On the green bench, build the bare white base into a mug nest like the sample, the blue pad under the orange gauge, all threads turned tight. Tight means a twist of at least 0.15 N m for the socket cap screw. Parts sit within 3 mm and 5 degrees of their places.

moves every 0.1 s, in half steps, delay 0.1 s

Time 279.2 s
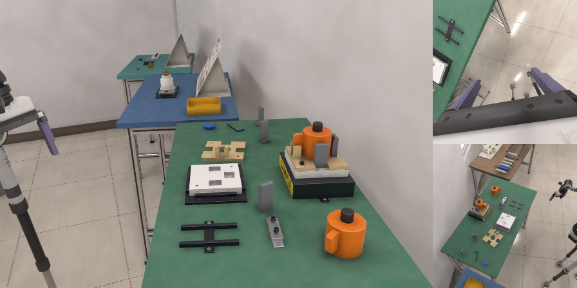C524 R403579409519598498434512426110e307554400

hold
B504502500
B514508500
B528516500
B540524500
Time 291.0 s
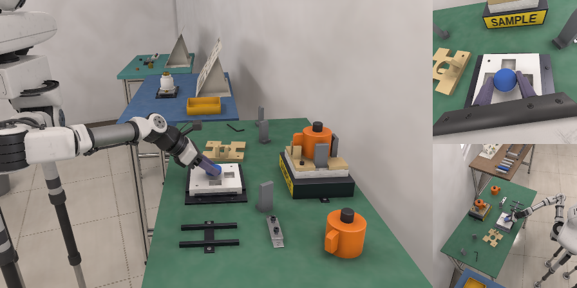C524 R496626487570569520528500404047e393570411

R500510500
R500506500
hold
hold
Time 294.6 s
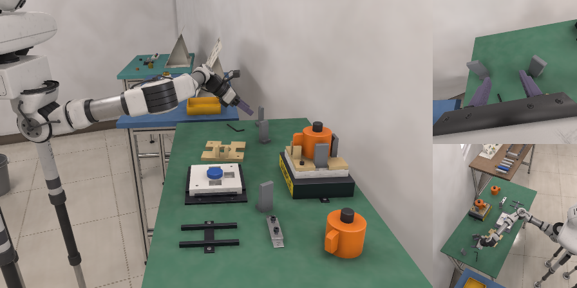C524 R530613585575566510514500401060e459569492

R536496589501504498500
R528496570
R521498547501502498500
R512498523
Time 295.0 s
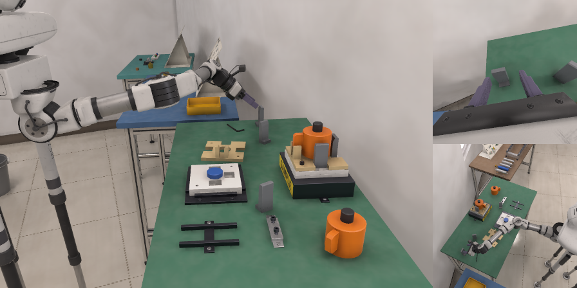C524 R538611604575565508511500401060e458573515

R504500508501500498500
hold
hold
hold
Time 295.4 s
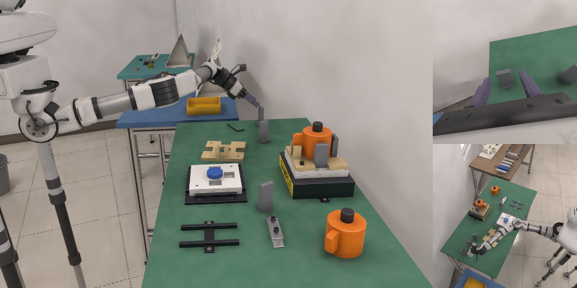C524 R538611606576564508510500401060e457574519

hold
hold
R510514503
R518528508
R522538509
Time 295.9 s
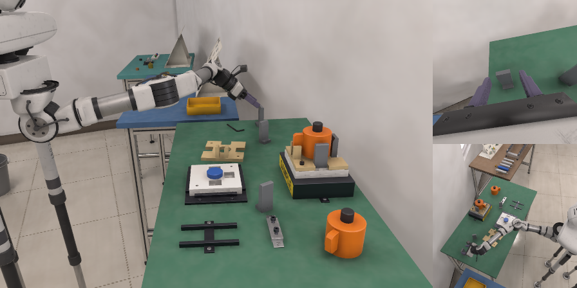C524 R539612606576564508510500401060e457574520

R522534509
R519530506
R518524504501498498500
R516522503
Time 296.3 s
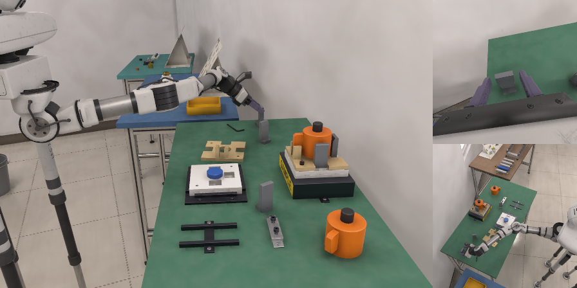C524 R544620608576564508510500401060e456579524

R515520500
hold
R502504501
hold
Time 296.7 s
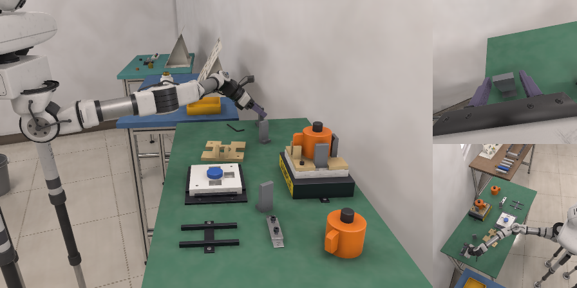C524 R547623609576564509511500401060e456582526

R500500500500500500460
R500500500500500500460
R500500500500500500460
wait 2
R500500500500500500460
R500500500499500502490
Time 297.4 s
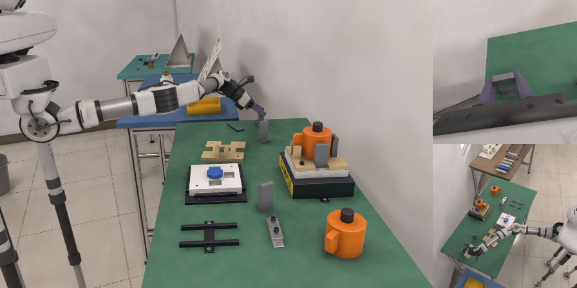C524 R547623609576564509511500401036e456582526

R500500500499500502490
R500500500500500500490
hold
hold
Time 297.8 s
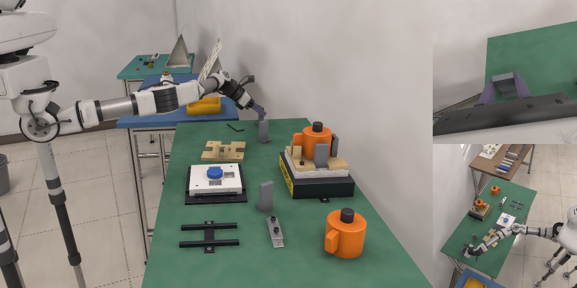C524 R547623609576564509511500401035e456582526

hold
hold
R500478500
R499454496
R495426482500502500500
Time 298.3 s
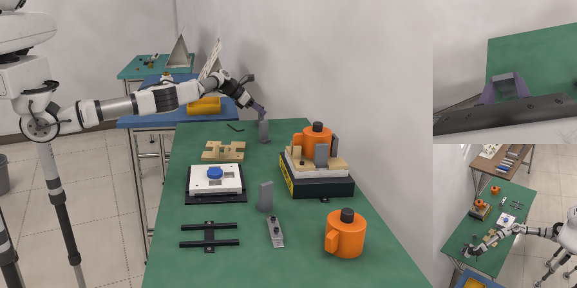C524 R547622609576564509511500401035e456581526

R491414463
R485418443500502500500
R478432424
R474448410500502500500
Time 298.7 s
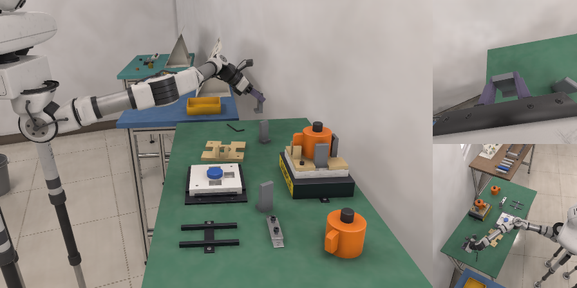C524 R545606602576564508510500401035e457572517

R473460403
R469472400499502502500e495464393
R471480396499504502500
R469486395
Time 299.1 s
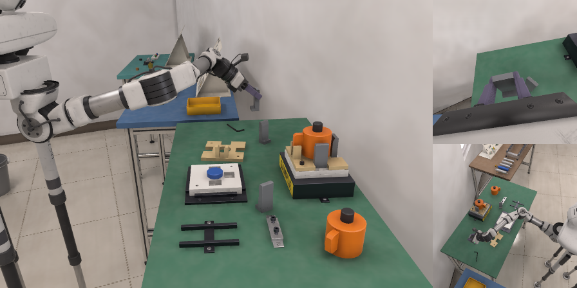C524 R539597582577564507509500400035e458564495

R469492395
R469498395499502502500
R469500393
R469504393502504501500
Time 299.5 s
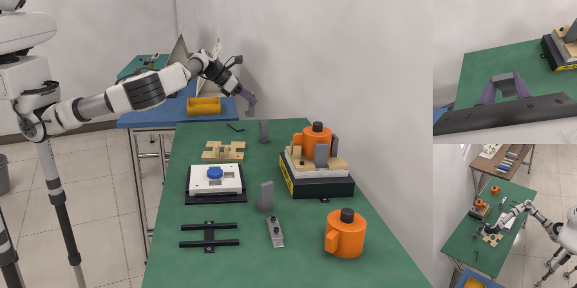C524 R532595560577564506508499400035e453560473

R469508393
R469510395
R471512396499502502500e445498411
R470516398
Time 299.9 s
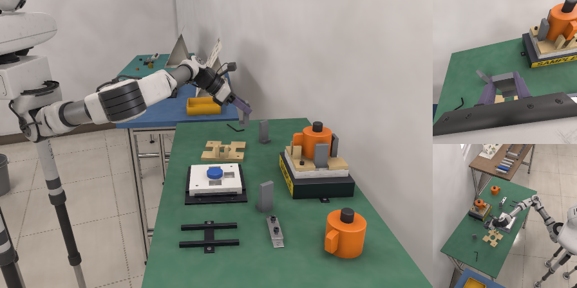C524 R525596538577564505506500400035e444560452

R468518397
R468522397500502500500
R470524398
R471528400500502500500
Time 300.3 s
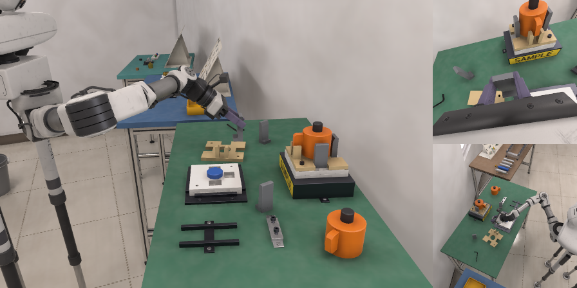C524 R519600516576564503505500400035e431562434

R471530402500502500500e424518437
R473538407e427520447
R476540419500502500500
R483540442
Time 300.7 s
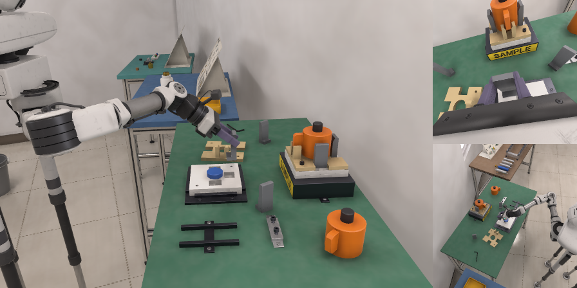C524 R513607495577564502504500400035e415566421

R490534467499502502500
R494520487
hold
R501500498
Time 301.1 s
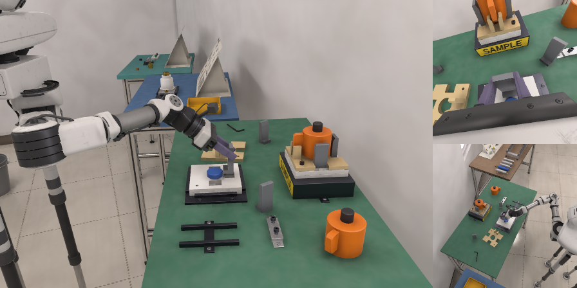C524 R510614487576565502502499400035e408571416

hold
hold
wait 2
R502506501501500498500
R503514503
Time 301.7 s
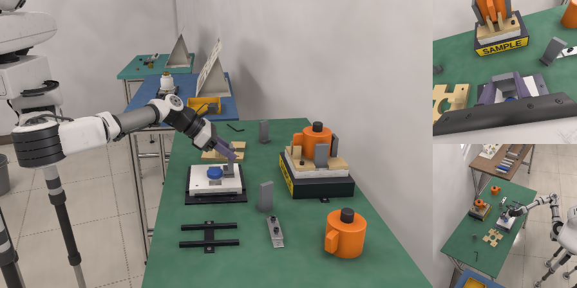C524 R510614487576565501502499400035e408571416

R503516503
R502514501
R500512500
R500514500
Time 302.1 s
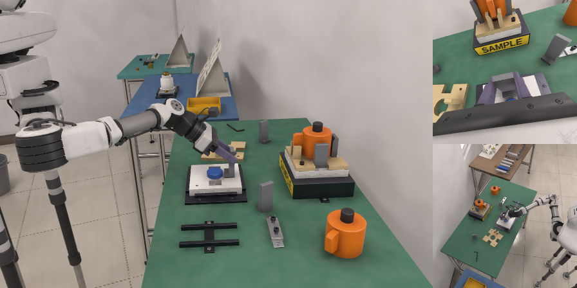C524 R511617487577564502502500400035e409573416

R500516500
R500516500
hold
hold
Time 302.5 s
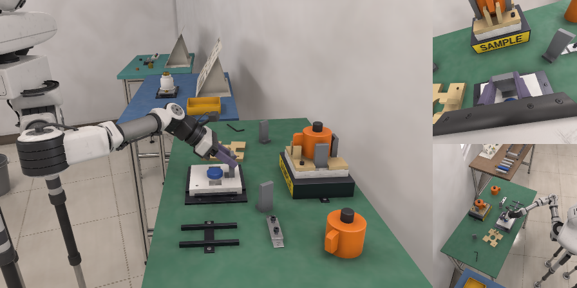C524 R511620487577564501502500400035e409575416

R500504500500500500513
hold
hold
hold
hold
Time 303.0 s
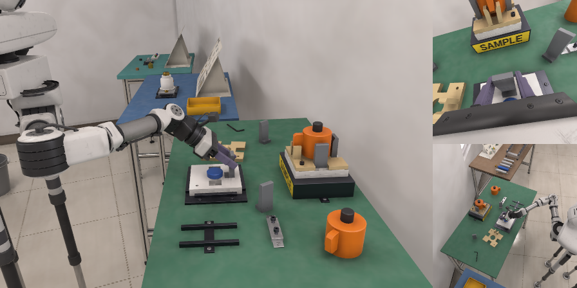C524 R511621487577564501502499400048e409576416

R500498500
hold
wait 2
R492484499e494482500
R486466498
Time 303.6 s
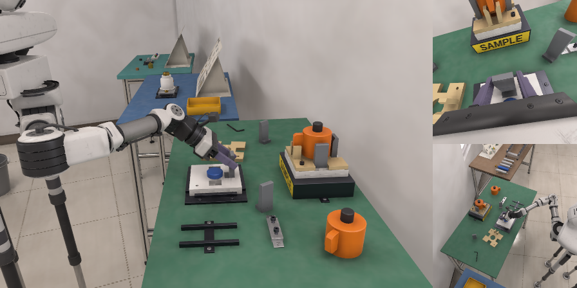C524 R511620487577564501502499400048e409576416

R488446492500496500500
R494438479500488500497
R509444452500480500500
R523462428500474500500
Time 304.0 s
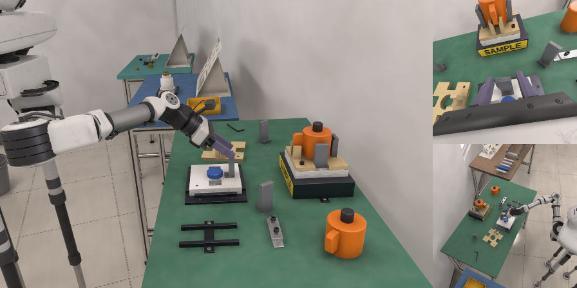C524 R509609484576564506508499400048e404569415

R531484416500472500500
R535500412500472500496
R536512413500472500500
R536518415501472498500
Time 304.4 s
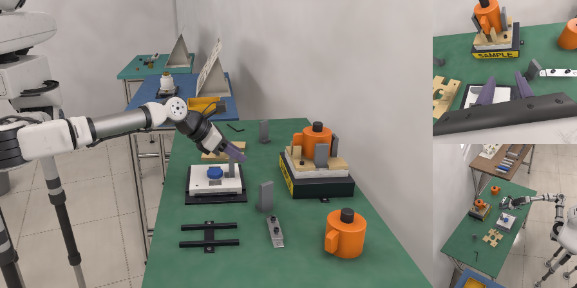C524 R516606467573565521528500404042e394569411

R535524419500474500500
R532524426500476500500
R524520447500482500500
R515516465498488499500
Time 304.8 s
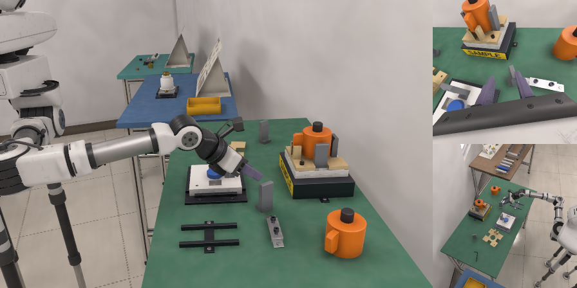C524 R522610452569564533543500410042e394581409

R507508483498494499500
hold
hold
R500500500
hold
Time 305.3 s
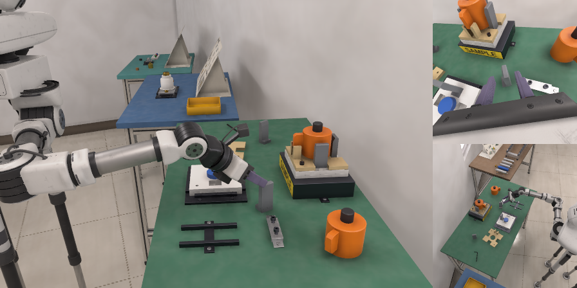C524 R524612447567564537548500412042e396586410

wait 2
R510514507500498500500
R519528512500496500500
R524536516
R522534516
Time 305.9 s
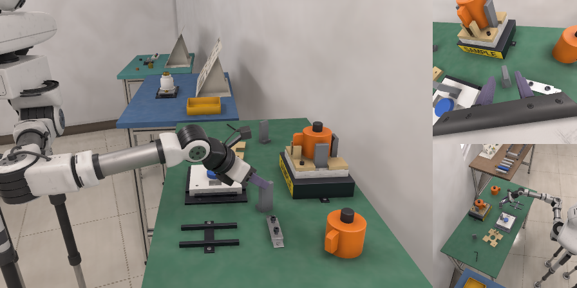C524 R526615449567564538549500413042e398587411

R519530512
R515526511
R514522509
R512518508
